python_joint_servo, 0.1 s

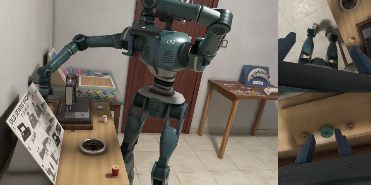R joints 65 72 -101 68 -83 55 -135, 399 -557 48, 0 1 -100, -77 -64 -1, 40. L joints 126 20 -97 89 -56 96 -111, 414 44 486, 0 0 -100, 0 -100 0, 110. Torso joints 451. Base. Camera 1323 478 641, -86 -40 -32, -46 88 13
right.servo_j([1.138, 1.254, -1.756, 1.187, -1.453, 0.967, -2.360])
right.gripper.move(0.040)
left.servo_j([2.208, 0.346, -1.700, 1.555, -0.976, 1.675, -1.940])
left.gripper.move(0.110)
torso.move(0.451)
base.move(0.000, 0.000, 0.000)

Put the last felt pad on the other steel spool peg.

right.servo_j([1.128, 1.253, -1.759, 1.192, -1.455, 0.953, -2.354])
